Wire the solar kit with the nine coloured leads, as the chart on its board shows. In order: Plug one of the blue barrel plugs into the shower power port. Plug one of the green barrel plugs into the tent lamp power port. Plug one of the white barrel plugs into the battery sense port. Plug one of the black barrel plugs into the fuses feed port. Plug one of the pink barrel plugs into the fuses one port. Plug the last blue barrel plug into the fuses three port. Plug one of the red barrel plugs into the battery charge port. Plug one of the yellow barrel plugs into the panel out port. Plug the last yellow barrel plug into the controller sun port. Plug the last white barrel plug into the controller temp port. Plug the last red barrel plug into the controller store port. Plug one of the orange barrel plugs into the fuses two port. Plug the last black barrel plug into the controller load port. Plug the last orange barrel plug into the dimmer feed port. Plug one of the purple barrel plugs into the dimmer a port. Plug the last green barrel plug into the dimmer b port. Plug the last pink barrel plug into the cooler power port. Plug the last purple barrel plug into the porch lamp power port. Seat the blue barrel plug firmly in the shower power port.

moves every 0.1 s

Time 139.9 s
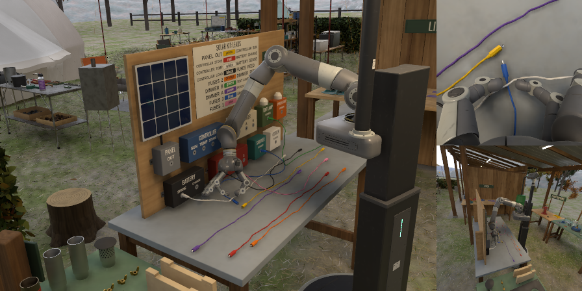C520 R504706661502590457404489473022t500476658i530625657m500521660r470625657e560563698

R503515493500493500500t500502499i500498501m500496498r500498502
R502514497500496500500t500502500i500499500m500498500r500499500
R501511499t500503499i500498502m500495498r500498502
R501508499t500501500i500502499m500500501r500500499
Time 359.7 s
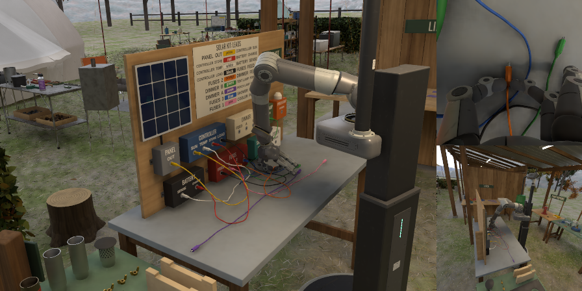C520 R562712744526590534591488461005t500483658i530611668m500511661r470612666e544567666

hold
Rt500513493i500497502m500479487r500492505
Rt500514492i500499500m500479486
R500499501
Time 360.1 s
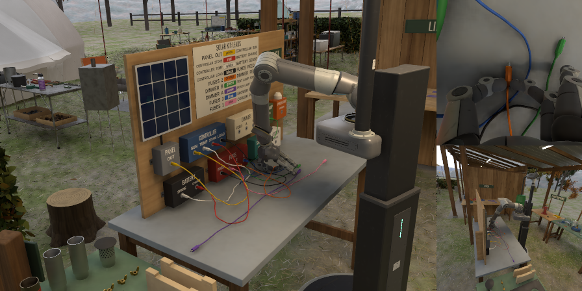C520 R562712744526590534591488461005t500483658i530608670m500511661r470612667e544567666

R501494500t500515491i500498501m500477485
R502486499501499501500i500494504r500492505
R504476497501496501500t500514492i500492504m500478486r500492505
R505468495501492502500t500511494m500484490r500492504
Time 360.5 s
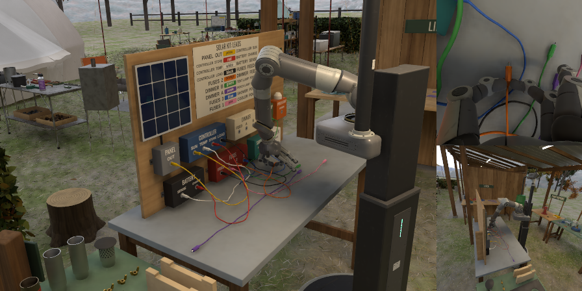C520 R563704743524590536593490465005t500483659i530602674m500511661r470602673e546561665

R507462494501487502500t500509495i500496502m500487492r500491504
R507459494501484501500t500510494i500495502m500485491r500493503
R506460493501483501500t500511493i500495502m500483489
R505463491501483502500t500513493i500496501m500481488
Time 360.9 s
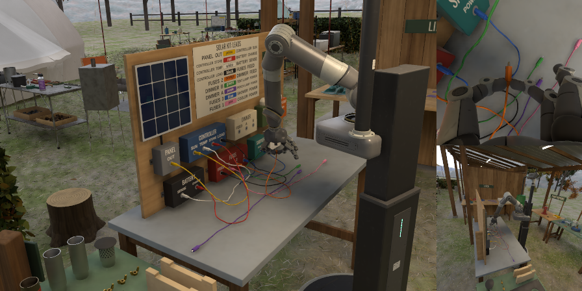C520 R566686740511590542599493489005t500483659i530596676m500511661r470595676e556540663

R503465491501483502500t500514491i500498501m500479486
R501467489501483501500t500515491m500477485
R498469486501483501500
R494471484501483502500
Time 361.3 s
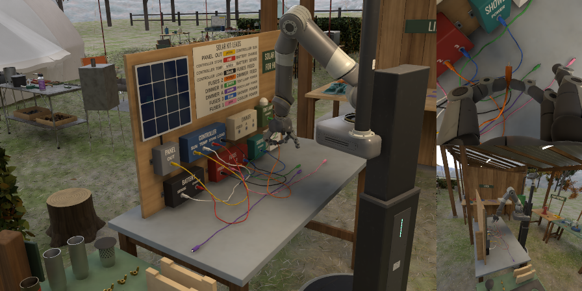C520 R565672734497589545599495516005t500483659i530595676m500511661r470594676e570523660

R490475482501483502500
R486480481501483502500
R480484480500483502500
R474487485500483501500e514489495
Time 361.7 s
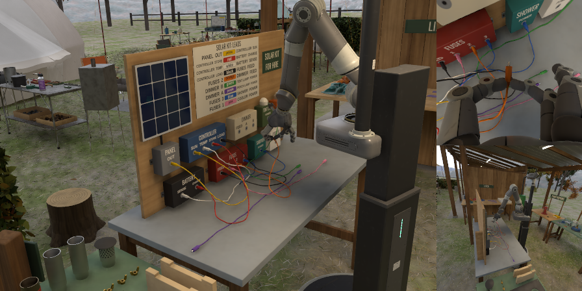C520 R559664726484589543592498538005t500483659i530595676m500511661r470594676e582513656

R469490495501483501500e509494503
R465493504501483502500e510496517
R465495513500483502500e511499528
R467496519500484502500
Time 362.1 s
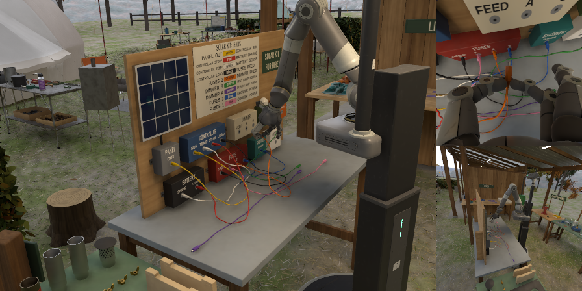C520 R544660727472588539579498561005t500483659i530595676m500511661r470594676e586512661

R470498521500486502500
R475499519500490502500
R480500517500494502500
R485500514500497501500t500514491i500499500m500478486
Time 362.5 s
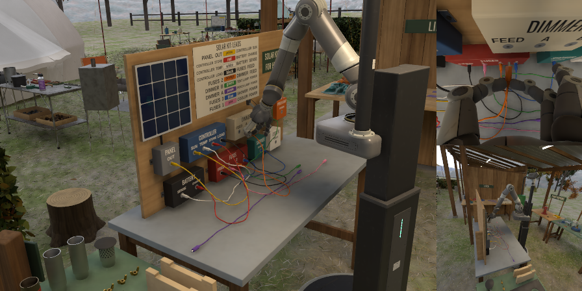C520 R531660736464587534568500574005t500483659i530595676m500511661r470594676e588514674

R489500510t500513492m500480487
R493500506t500509494i500498501m500486491r500498501
Rt500508495m500488493
Rr500499500
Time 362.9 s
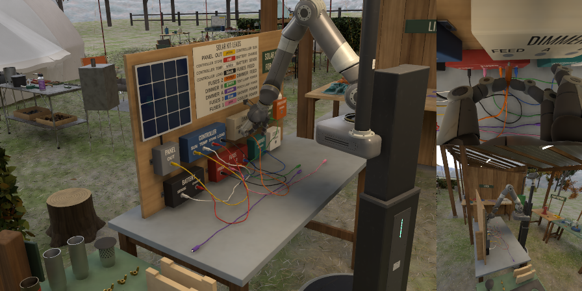C520 R529660738464587534568500574005t500483659i530593677m500511661r470593677e588515677

Ri500501500r500501500
hold
hold
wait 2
R496500502500499501500
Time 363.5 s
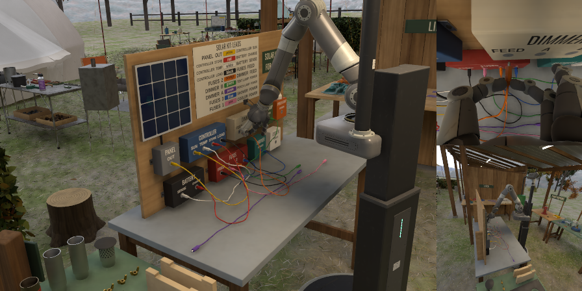C520 R529660738463587534567500574005t500483659i530594677m500511661r470594677e588515677

R493499505500498501500
R494499505
R495500503
R497500502
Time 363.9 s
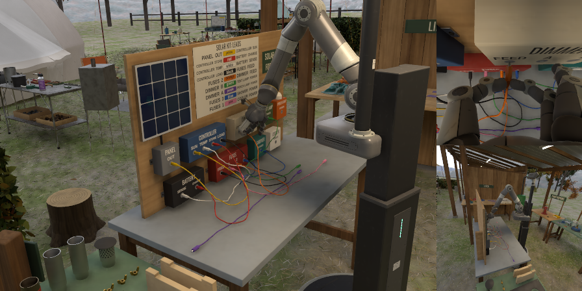C520 R526660740462586533566500575005t500483659i530594677m500511661r470594677e589516680

R498499502
Rt500509495i500500499m500486492
Rt500510494m500484490
R499500501t500512493m500482488
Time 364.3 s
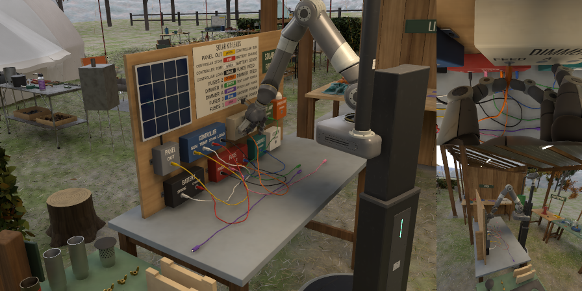C520 R526660740462586533566500575005t500483659i530594676m500511661r470594677e589516680

Rt500513492m500480487
Rt500515490m500477484
R499499502
R499498504
R499498505t500515491
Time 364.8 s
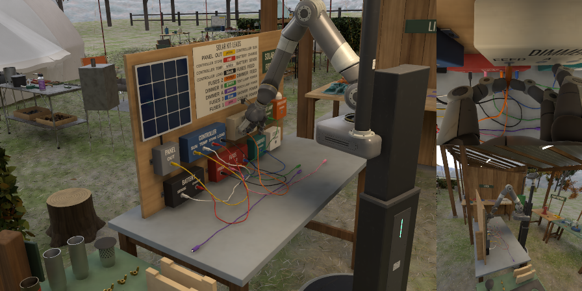C520 R526659740462587533566500575005t500483659i530594676m500511661r470594677e589516680

R499498505
R499499506
hold
hold
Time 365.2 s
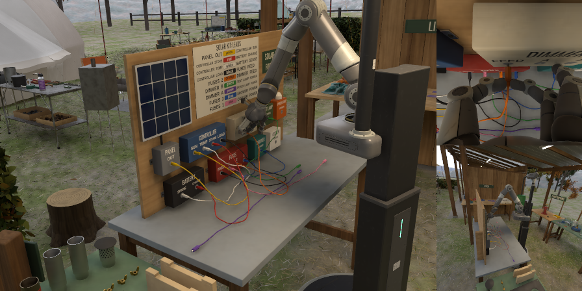C520 R526659741462587533566500575005t500483659i530594676m500511661r470594677e590516681

R498499504
hold
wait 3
R499500504
R499500503
